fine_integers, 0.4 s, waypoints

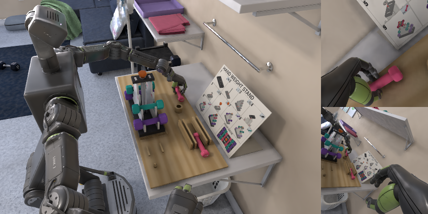R 326 -604 360, 30 36 -88, 55 69 47, 33, tips 15 23 124, 24 71 126, 6 71 126, -10 40 66, -21 39 60. L 651 234 41, 0 0 -100, -100 8 0, 25, tips 15 -27 124, 24 -67 125, 6 -67 125, -10 -40 66, -22 -39 60. Base. Camera 194 -867 953, 22 72 -66, 96 -30 -1
32576,-60358,35977,9641,27330,6808,3283,1508,2321,12399,2423,7106,12575,626,7103,12573,-969,3993,6592,-2144,3886,5967,65095,23443,4054,-21249,23135,22,2548,1500,-2663,12390,2378,-6695,12538,584,-6727,12495,-1002,-4001,6611,-2161,-3875,5986,0,0,0

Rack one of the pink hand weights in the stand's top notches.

32548,-60406,35953,9639,27329,6810,3282,1435,2279,12355,2419,7180,12578,628,7094,12574,-972,3984,6591,-2117,3870,5816,65065,23468,3231,-21234,23123,-32,1546,1612,-3690,12205,2349,-6234,12386,590,-6249,12355,-998,-4117,6512,-2114,-3922,5953,-7,-57,-4
